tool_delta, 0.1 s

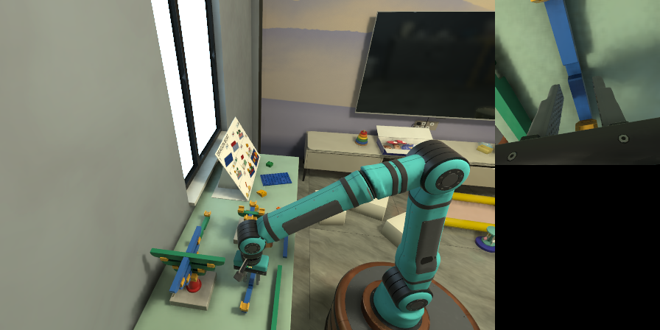R 1 866 557, 0 100 0, -97 0 24, 36. Camera 1639, -1 56 83, 100 2 0

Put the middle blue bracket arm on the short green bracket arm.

R500500509
